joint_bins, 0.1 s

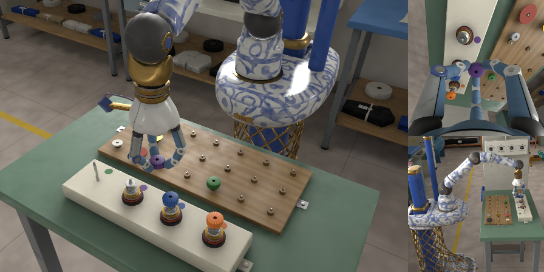R joints -4 42 -1 67 1 71 -165, 628 30 1006, -1 -1 -100, -98 22 1, 26, tips 0 -21 147, 18 11 146, -18 11 146. Torso joints 543. Base. Camera 1065 374 1498, -69 -38 -62, -50 87 2

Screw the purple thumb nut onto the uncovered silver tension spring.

132 137 129 113 127 134 122 20 128 128 128 128 128 128 128 128 128 128 128 128 128
